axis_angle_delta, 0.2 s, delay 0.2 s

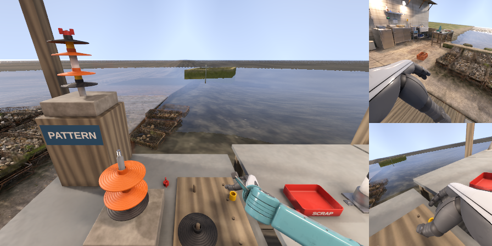R 590 -350 135, 74 24 -63, 31 -95 0, 34, tips 15 13 125, 16 80 126, 6 44 74. L 379 423 417, 59 39 -70, 55 -83 0, 96, tips 15 12 123, 21 -106 124, 4 -106 125. Base. Head -16 23. Camera 182 -25 604, 89 -25 -39, -27 -96 0

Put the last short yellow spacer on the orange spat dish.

right position: -0.5 -4.4 -6.2; rotation: -0.04 0.03 -1.00 2.9; gripper: 3.4; thumb: 0.0 0.0 0.0; index: 0.0 0.0 0.0; middle: 0.0 0.0 0.0
base: 0.0 0.0 0.0
head: 0.1 0.1
